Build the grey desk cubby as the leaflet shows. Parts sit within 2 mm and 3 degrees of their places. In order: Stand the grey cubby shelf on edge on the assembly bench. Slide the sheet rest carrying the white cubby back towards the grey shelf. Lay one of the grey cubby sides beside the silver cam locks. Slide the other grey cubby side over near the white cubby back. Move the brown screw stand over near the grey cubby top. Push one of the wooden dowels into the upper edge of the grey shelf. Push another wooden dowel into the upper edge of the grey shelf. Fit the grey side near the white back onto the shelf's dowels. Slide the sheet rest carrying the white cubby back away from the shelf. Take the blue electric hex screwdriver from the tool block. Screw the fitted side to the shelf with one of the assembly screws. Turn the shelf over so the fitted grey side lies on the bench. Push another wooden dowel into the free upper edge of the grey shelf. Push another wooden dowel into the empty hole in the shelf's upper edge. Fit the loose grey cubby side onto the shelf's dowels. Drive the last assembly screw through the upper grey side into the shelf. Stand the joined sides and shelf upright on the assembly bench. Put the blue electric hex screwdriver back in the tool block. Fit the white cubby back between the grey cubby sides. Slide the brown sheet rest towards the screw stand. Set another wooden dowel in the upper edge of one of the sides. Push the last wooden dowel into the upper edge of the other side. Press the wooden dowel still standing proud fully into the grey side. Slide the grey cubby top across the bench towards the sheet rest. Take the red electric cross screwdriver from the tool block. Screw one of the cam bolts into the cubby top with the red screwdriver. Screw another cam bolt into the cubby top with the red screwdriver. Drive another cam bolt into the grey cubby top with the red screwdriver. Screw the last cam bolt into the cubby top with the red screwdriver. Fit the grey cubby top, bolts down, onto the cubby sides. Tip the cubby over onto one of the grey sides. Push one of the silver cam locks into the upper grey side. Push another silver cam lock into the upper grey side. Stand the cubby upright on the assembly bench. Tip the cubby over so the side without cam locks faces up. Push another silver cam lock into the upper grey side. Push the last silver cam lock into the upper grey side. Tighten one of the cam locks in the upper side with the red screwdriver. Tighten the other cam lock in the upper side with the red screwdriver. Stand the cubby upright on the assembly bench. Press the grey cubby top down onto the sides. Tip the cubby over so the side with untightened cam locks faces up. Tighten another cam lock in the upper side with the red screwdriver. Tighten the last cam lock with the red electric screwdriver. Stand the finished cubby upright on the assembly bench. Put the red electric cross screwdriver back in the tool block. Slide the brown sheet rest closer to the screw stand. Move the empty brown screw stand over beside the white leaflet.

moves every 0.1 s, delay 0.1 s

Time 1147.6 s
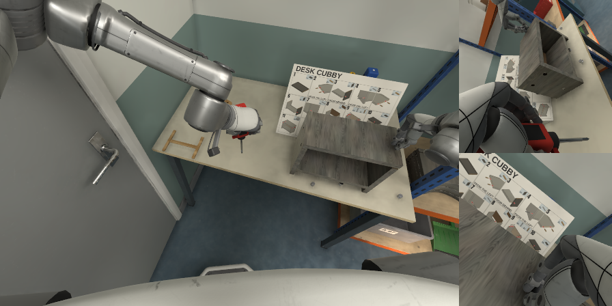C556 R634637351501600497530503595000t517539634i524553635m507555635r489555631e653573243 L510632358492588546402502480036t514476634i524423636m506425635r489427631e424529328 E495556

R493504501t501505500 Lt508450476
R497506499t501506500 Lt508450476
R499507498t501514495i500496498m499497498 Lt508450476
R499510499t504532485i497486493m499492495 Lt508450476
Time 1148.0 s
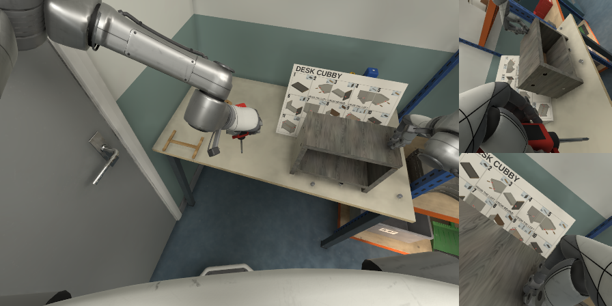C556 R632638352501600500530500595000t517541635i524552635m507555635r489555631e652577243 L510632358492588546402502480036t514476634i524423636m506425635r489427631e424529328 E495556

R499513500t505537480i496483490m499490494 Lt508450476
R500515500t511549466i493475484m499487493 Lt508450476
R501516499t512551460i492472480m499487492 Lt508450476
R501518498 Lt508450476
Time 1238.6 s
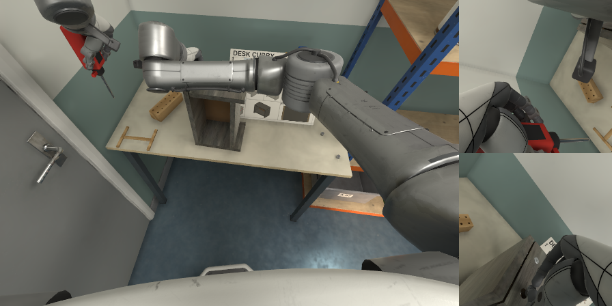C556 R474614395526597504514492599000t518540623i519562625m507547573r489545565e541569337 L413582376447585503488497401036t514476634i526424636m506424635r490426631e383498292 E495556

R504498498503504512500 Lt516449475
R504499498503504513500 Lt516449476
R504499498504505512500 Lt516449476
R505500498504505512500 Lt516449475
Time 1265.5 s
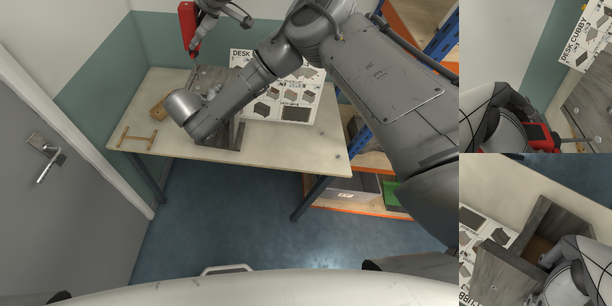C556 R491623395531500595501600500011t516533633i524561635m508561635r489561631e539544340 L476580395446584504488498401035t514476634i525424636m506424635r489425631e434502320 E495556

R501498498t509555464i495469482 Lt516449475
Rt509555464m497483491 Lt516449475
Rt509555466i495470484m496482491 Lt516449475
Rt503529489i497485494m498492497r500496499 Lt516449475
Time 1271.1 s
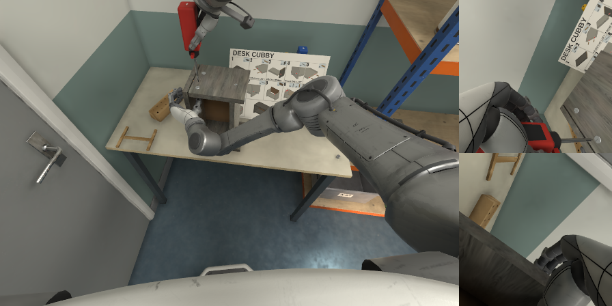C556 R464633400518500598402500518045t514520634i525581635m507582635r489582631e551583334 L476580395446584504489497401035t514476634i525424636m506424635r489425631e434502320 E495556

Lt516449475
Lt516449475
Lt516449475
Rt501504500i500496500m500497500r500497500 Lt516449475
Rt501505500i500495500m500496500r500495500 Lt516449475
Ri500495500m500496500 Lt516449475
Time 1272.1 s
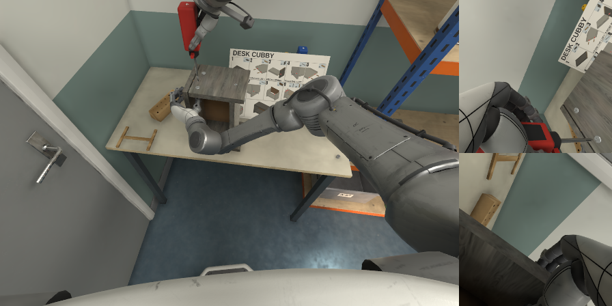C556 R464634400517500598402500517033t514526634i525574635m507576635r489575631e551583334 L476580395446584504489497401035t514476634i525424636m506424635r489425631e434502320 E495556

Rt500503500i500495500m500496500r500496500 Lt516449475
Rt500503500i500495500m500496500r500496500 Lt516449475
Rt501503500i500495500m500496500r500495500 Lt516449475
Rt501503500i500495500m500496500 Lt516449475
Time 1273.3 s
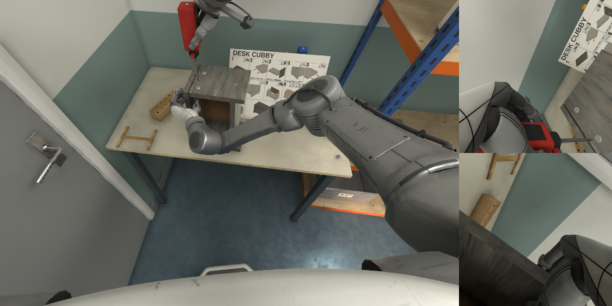C556 R464634400517500598402500517017t515528634i525561636m507561635r488560632e551583334 L476580395446584504489497401035t514476634i525424636m506424635r489425631e434502320 E495556

Rt503527492i498486494m499495497r500495498 Lt516449475
Rt506548478i495474487m499488493r500493497 Lt516449475
Rt509558465i494468481m499482490r501491496 Lt516449475
Rt509556465m499483490r501490496 Lt516449475
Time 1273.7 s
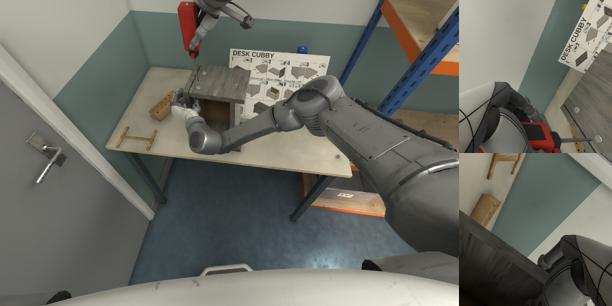C556 R464634400518500598402500518012t515531634i525559635m506560635r488560631e551583334 L476580395446584504489497401035t514476634i525424636m506424635r489425631e434502320 E495556

Rt509557464i493467481m498482490 Lt516449475
Rt509556464 Lt516449475
Rt509556464 Lt516449475
Rt509557464m496482490 Lt516449475
R500500499t509557464 Lt516449475
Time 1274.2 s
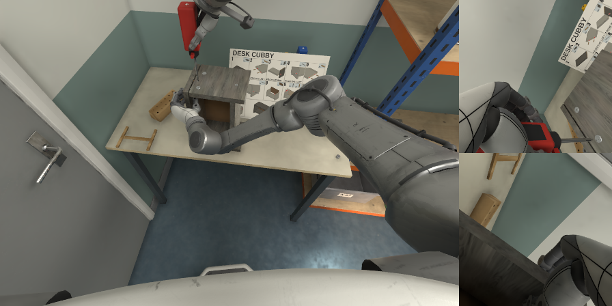C556 R464633400518500598402500518011t515531634i525558635m509559635r489559632e551583334 L476580395446584504489497401035t514476634i525424636m506424635r489425631e434502320 E495556

R500503499t509557464 Lt516449475
R500505498t509557464 Lt516449475
R500508498t509557464 Lt516449475
R501510498t509557464 Lt516449475
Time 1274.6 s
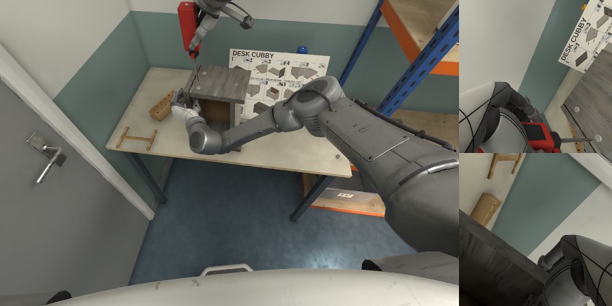C556 R464634401518500598402500518011t515531634i525558635m507559635r489559632e551584334 L476580395446584504489497401035t514476634i525424636m506424635r489425631e434502321 E495556

R501512498t509557464i494468480 Lt516449475
R501513497t509558463 Lt516449475
R501514497t509558463 Lt516449475
R502513496t510558463 Lt516449475
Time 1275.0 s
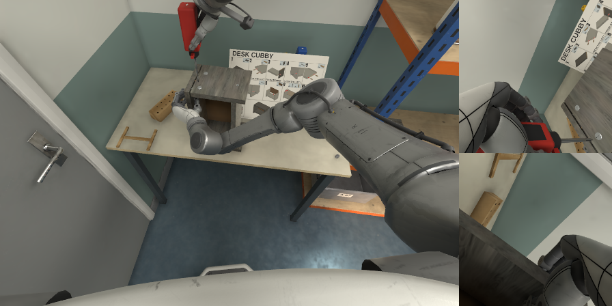C556 R464634402518498598402500518011t515531634i524557635m507558635r489559631e550585335 L476580396446584504489498401035t514476634i525424636m506424635r489425631e434503322 E495556

R502513496t510558463 Lt516449475
R502513496t510558463 Lt516449475
Rt510558463 Lt516449475
Rt509558463 Lt516449475
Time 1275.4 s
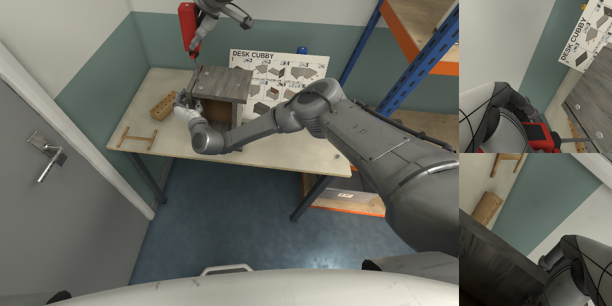C556 R465634402518498598402500518011t515531634i524557635m507558635r489559631e552585335 L476580396446584504489497401035t514476634i525424636m506424635r489425631e434503322 E495556

Rt509558463 Lt516449475
Rt509558463 Lt516449475
Rt509558463 Lt516449475
Rt509558463 Lt516449475
Rt509558463 Lt516449475
Rt509558463 Lt516449475
R501511496t509558463 Lt516449475
R500509496t509558463 Lt516449475
R500506496t509558463 Lt516449475
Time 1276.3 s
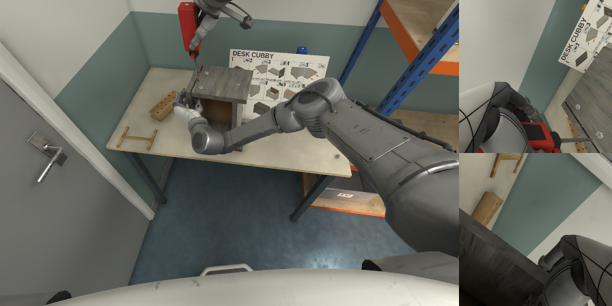C556 R465634402518498598402501518011t515531634i524557635m507558635r489559631e552585335 L476580396446584504489498401035t514476634i525424636m506424635r489425631e434503322 E495556

R500503496t509558463e498500500 Lt516449475
R499501496t509558463e498498500 Lt516449475
R499499496t509558463e498499500 Lt516449475
R500498496t509558463 Lt516449475
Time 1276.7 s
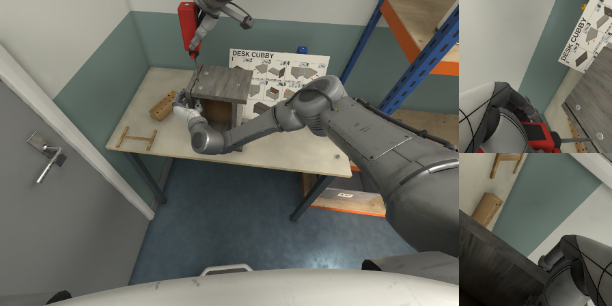C556 R465634401518500598402501518011t515531634i524557635m507558635r489558631e552583334 L476580395446584504489497401035t514476634i525424636m506424635r489425631e434503321 E495556

R500497497t509558463 Lt516449475
Rt509558463 Lt516449475r501508498
Rt509558463 Lt516449475
Rt509558463 Lt516449475
Rt510558463 Lt516449475
Rt510558463 Lt516449475
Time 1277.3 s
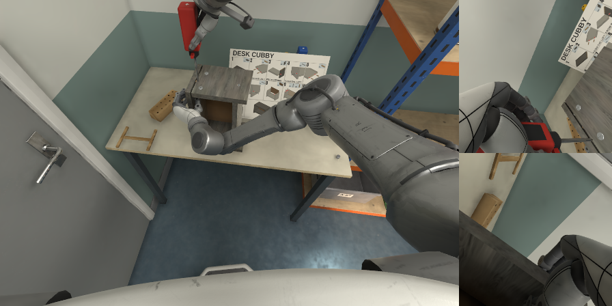C556 R465634400517500598402500517011t515531634i524558635m507558635r489559631e553583334 L476580395446584504489497401035t514476634i525424636m506424635r490425631e434502320 E495556

Rt510558463 Lt516449475
Rt510558463 Lt516449475r499507498
Rt510558463 L496491496t516449475
Rt510558463 L489481494t516449475
Rt510558463 L475480489t516449475
Rt510558463 L459491484t516449475
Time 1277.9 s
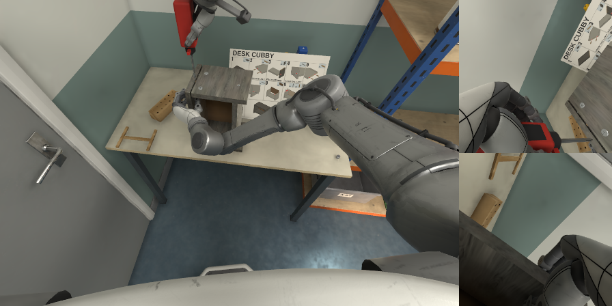C556 R465634400517500598402500517011t515531634i524558635m507558635r489559631e552583334 L473576394446584504489498401035t514476634i525424636m506424635r489425631e432500319 E495556

R506493497501500503500t510558463i494468480 L449501481t516449475
R517485495502500508500t510558463 L446504480t516449475
R527478493503501512500t510558464 L448504479t516449475
R532476493503501513500t510558463e529494502 L451503479t516449475m500516493
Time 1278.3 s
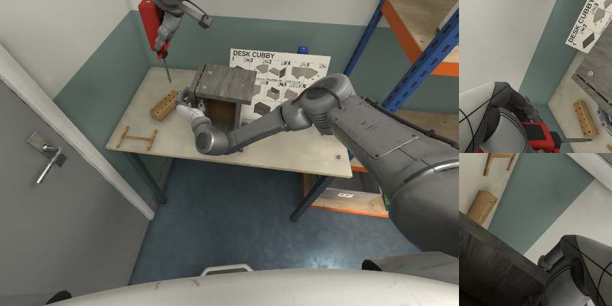C556 R470631399517500598402494517011t515531634i524558635m507558635r489559631e557583334 L453576386447584504488498401035t514476634i525424636m506424635r489425631e416496312 E495556

R533476492503500514500t510558463e529494501 L451503479t516449475
R533478493503500514500t510558463e529496499 L450503480t516449475
R533481493503500513500t510558463e529498497 L449504481t516449475
R533483493503500513500t510558463e528499496 L450504480t516449475
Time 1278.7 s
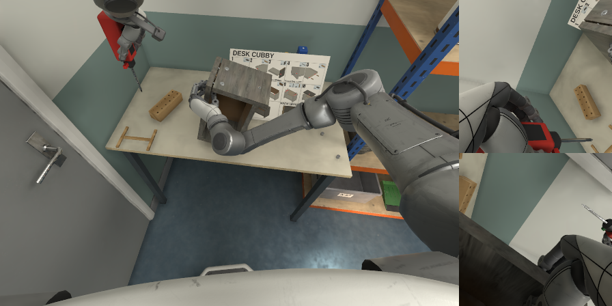C556 R483623396517500598405474517011t515531634i524557635m507558635r489559631e569580335 L432579379447584504488498401035t514476634i525424636m507424635r489425631e397495302 E495556

R534485492503500513500t510558463e527500495 L454503482t516449475
R535486492503501513500t510558463e526500494 L461502484t516449475
R535488492503501513500t510558463e525502492 L470501487t516449475
R536490492503500513500t510558463e525503491 L477500489499500500500t516449475
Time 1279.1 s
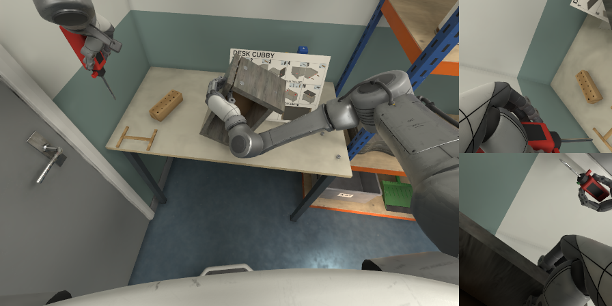C556 R497617394517500598411457516011t515531634i524557635m507558635r489558631e582579333 L413581372447584504488498401035t514476634i525424636m507424635r489425631e382497291 E495556

R536491492503500513500t510558463e525504490 L486499493t516449475
R537493492503500513500t510558463e523504490 L495499496t516449475
R536495492503500514500t510558463e521504490 Lt516449475
R537497491503500513500t510558464e520505489 L502498498t516449475
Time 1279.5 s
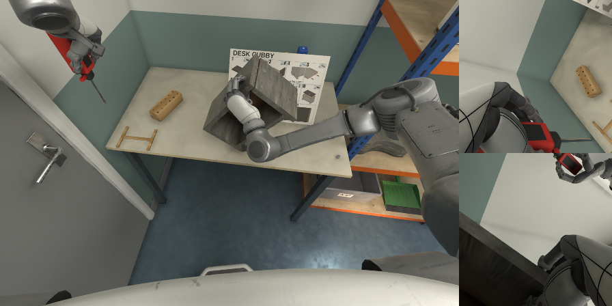C556 R511615392517500599421441514011t515530634i524557635m507558635r489558631e594580329 L408581371447585503488497401035t514476634i525424636m507424635r489425631e377498286 E495556

R536499492503501513500t510558463e519506488 Lt516449475
R536501492503501513500t510558463e518507487 Lt516449475
R535502492503500513500t510558463e516509487 Lt516449475
R534504492503500513500t510558463e515509487 Lt516449475
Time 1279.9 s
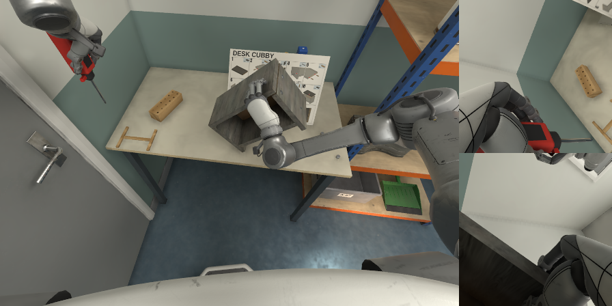C556 R526616389517500598433426512011t515530634i524557635m507558635r489558631e602582324 L408581371447585503488497401035t514476634i525424636m507424635r489425631e377498287 E495556

R534506492503500513500t510558464e513510487 Lt516449475
R534508492503500513500t510558464e512510487 Lt516449475
R534510492502500513500t510558464e511512487 Lt516449475
R533511492502500513500t510558464m499484491e509513487 Lt516449475
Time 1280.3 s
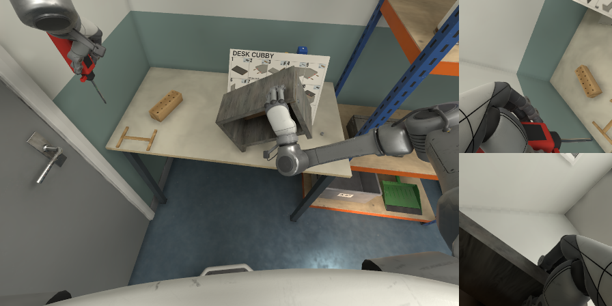C556 R540619386517499599448415508011t515530634i524557635m507558635r489558631e609585318 L408581371447585503488497401035t514476634i525424636m507424635r489425631e377498287 E495556

R532513492502501513500t510558464e507514487 Lt516449475
R531514493503501513500t510558464r500492497e506517485 Lt516449475
R530516493503500513500t510559463e506524480 Lt516449475
R529517493503500513500t510559463i494469481e506525478 Lt516449475
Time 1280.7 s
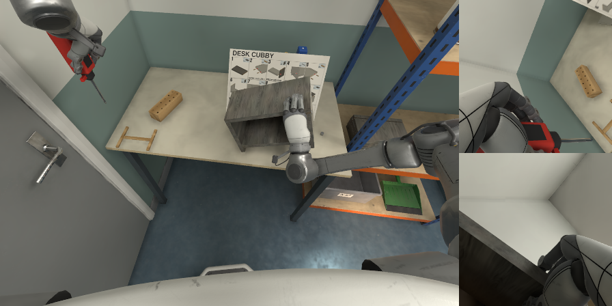C556 R553625384517500598465407506011t515529634i524556635m503557634r489557631e614590312 L408581371447585503488497401035t514476634i525424636m507424635r489425631e377498287 E495556

R528517493503500513500t510559463e505526476 Lt516449475
R526517494503500513500t510559463e501525478 Lt516449475
R521515494502500511500t510560463i494470481e500523480 Lt516449475
R515511495502500508500t510560463e498518485 Lt516449475
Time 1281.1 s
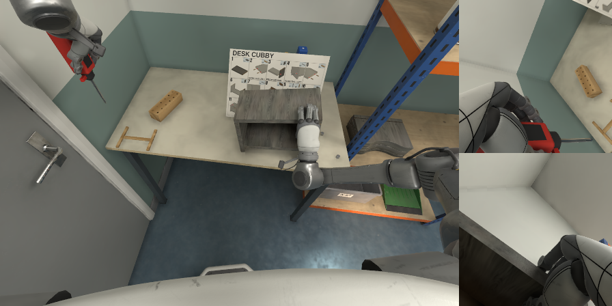C556 R565634382517500599482402503011t515529634i524556634m503556634r489556631e617600302 L408581371447585503488497401035t514476634i525424636m507424635r489425631e377498287 E495556

R511508496501500505500t510560463e497513491 Lt516449475
R509506497501501504500t510560463e496508496 Lt516449475
R508505497501501504500t510560463e496508497 Lt516449475
R507505497502500505500t510560463e495510495 Lt516449475
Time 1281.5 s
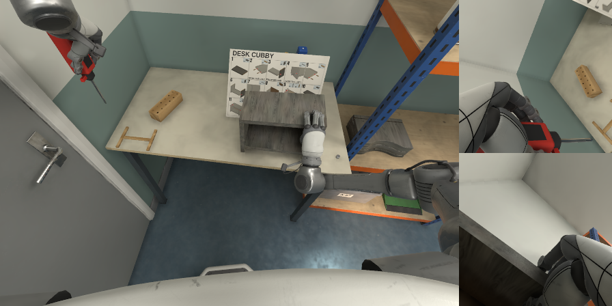C556 R570638381518500598490400502011t515528634i524556634m503556634r489556631e617605297 L408581371447585503488497401035t514476634i525424636m507424635r489425631e377498287 E495556

R507505497502500505500t510560463e496511493 Lt516449475
R507505497501500504500t510560463m503485491e496511493 Lt516449475m499516494
R507505497501500503500t510560463 Lt516449475
R506504497501500504500t510560463 L499498498t516449475
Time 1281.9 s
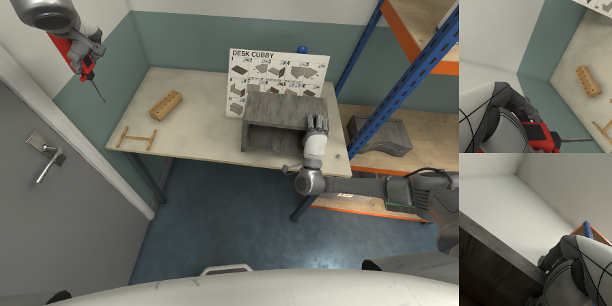C556 R573642381518500598497400500011t515528634i524555634m504556634r489556631e616609293 L408581371447585503488497401035t514476634i525424636m507424635r489425631e377498287 E495556

R504502497t510560463m501486491 Lt516449475
Rt510560463 Lt516449475
R503501498500500500500t510560463m500486492 Lt516449475
R502501498t510559463m496488494 Lt516449475r501507498
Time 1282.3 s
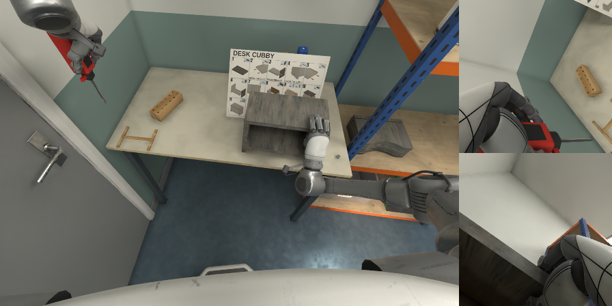C556 R575642381518499598500400499011t515529634i525556635m510557634r489558631e616611293 L408581371447585503488497401035t514476634i525424636m507424635r489425631e377498287 E495556

Rt510559463 Lt516449475
Rt510559463m497487493 Lt516449475
Rt510559463i494469480m499485491 Lt516449475
Rt510559463 Lt516449475
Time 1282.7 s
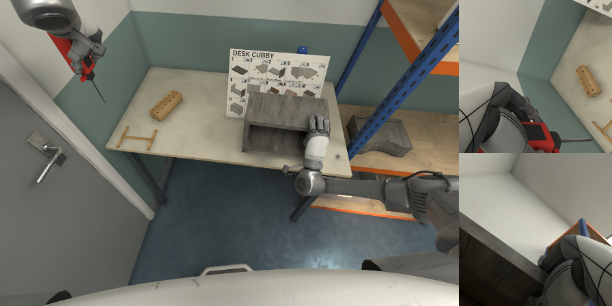C556 R575642381518499598500400499011t515530633i525556635m508558635r489558631e616611293 L408581371447585503488497401035t514476634i525424636m507424635r490425631e377498287 E495556

Rt510559463m496487493 Lt516449475
Rt510559463 L502497498t516449475
Rt510559463 Lt516449475
Rt510559463m498486492 Lt516449475
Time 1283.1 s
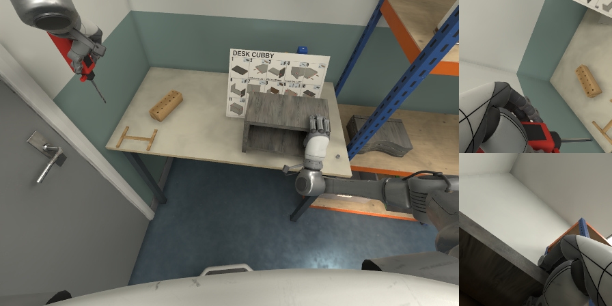C556 R575642381518499598500400499011t515530633i524557635m507558635r489558631e616611293 L408581371447585503488497401035t514476634i525424636m507424635r490425631e377498287 E495556

Rt510559464m498485492 Lt516449475r499507499
Rt510559463m497486492 Lt516449475
R501501498t510559464m496487493 Lt516449475
R501503498t510559464m498485492r500491496 Lt516449475r500508498
